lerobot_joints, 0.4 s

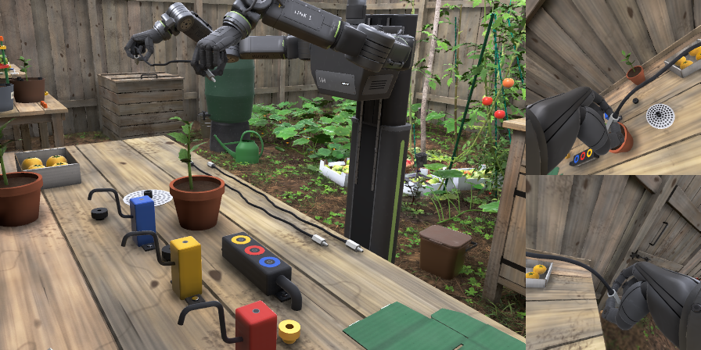R joints 83 45 -62 82 41 -76 71, 698 -300 276, 37 13 -92, 79 -56 24, 3, tips 15 28 90, 17 49 91, 5 38 52, -8 36 47, -18 35 43. L joints 93 35 -70 64 59 -74 39, 714 252 278, 12 -5 -99, -98 -17 -11, 2, tips 15 -29 90, 15 -49 91, 5 -37 52, -9 -35 47, -18 -35 43. Torso joints 682. Base. Camera 1161 1182 391, -51 -80 -31, -84 53 2
{"right_j1.pos": 83.4, "right_j2.pos": 44.9, "right_j3.pos": -62.2, "right_j4.pos": 81.9, "right_j5.pos": 41.2, "right_j6.pos": -75.5, "right_j7.pos": 71.0, "right_grip.pos": 3, "right_thumb_x.pos": 15.1, "right_thumb_y.pos": 28.2, "right_thumb_z.pos": 90.3, "right_index_x.pos": 17.1, "right_index_y.pos": 48.9, "right_index_z.pos": 91.4, "right_middle_x.pos": 5.2, "right_middle_y.pos": 37.8, "right_middle_z.pos": 52.4, "right_ring_x.pos": -8.2, "right_ring_y.pos": 36.0, "right_ring_z.pos": 46.6, "right_little_x.pos": -18.3, "right_little_y.pos": 35.0, "right_little_z.pos": 42.5, "left_j1.pos": 92.9, "left_j2.pos": 34.6, "left_j3.pos": -69.9, "left_j4.pos": 63.9, "left_j5.pos": 58.9, "left_j6.pos": -73.7, "left_j7.pos": 38.7, "left_grip.pos": 3, "left_thumb_x.pos": 14.8, "left_thumb_y.pos": -28.6, "left_thumb_z.pos": 89.7, "left_index_x.pos": 15.2, "left_index_y.pos": -49.3, "left_index_z.pos": 91.0, "left_middle_x.pos": 5.3, "left_middle_y.pos": -37.5, "left_middle_z.pos": 52.3, "left_ring_x.pos": -8.8, "left_ring_y.pos": -34.9, "left_ring_z.pos": 47.1, "left_little_x.pos": -18.2, "left_little_y.pos": -34.7, "left_little_z.pos": 42.7, "t1.pos": 681.9, "forward.pos": 0.0, "left.pos": 0.0, "turn_left.pos": 0.0}

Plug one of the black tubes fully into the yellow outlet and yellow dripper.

{"right_j1.pos": 84.1, "right_j2.pos": 45.0, "right_j3.pos": -62.7, "right_j4.pos": 81.8, "right_j5.pos": 41.9, "right_j6.pos": -75.4, "right_j7.pos": 71.4, "right_grip.pos": 0, "right_thumb_x.pos": 16.6, "right_thumb_y.pos": 37.3, "right_thumb_z.pos": 86.4, "right_index_x.pos": 17.4, "right_index_y.pos": 40.2, "right_index_z.pos": 86.9, "right_middle_x.pos": 5.2, "right_middle_y.pos": 37.0, "right_middle_z.pos": 52.9, "right_ring_x.pos": -8.3, "right_ring_y.pos": 35.7, "right_ring_z.pos": 46.5, "right_little_x.pos": -18.0, "right_little_y.pos": 34.4, "right_little_z.pos": 43.0, "left_j1.pos": 93.3, "left_j2.pos": 34.6, "left_j3.pos": -70.1, "left_j4.pos": 63.7, "left_j5.pos": 59.3, "left_j6.pos": -73.7, "left_j7.pos": 38.6, "left_grip.pos": 0, "left_thumb_x.pos": 15.8, "left_thumb_y.pos": -36.8, "left_thumb_z.pos": 86.0, "left_index_x.pos": 16.5, "left_index_y.pos": -40.6, "left_index_z.pos": 86.6, "left_middle_x.pos": 5.3, "left_middle_y.pos": -37.0, "left_middle_z.pos": 52.7, "left_ring_x.pos": -8.5, "left_ring_y.pos": -34.7, "left_ring_z.pos": 47.3, "left_little_x.pos": -17.9, "left_little_y.pos": -34.7, "left_little_z.pos": 42.6, "t1.pos": 682.0, "forward.pos": -0.2, "left.pos": -0.1, "turn_left.pos": 0.0}
